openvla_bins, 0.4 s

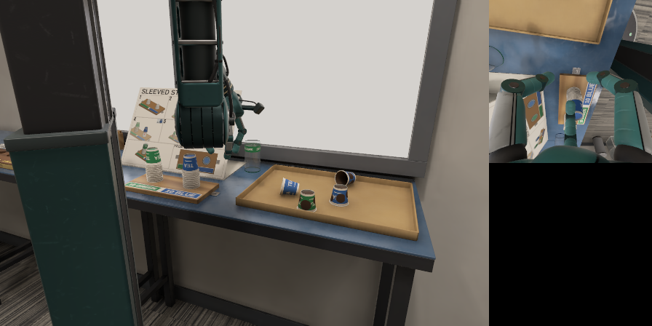R -54 -35 851, -4 96 28, -73 17 -66, 60, tips 0 -38 153, 33 19 152, -34 19 152. Base. Camera 356, -1 -95 -31

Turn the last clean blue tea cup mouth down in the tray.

173 140 124 124 178 150 104 128 128 128 128 128 128 128 128 128 128 128 128
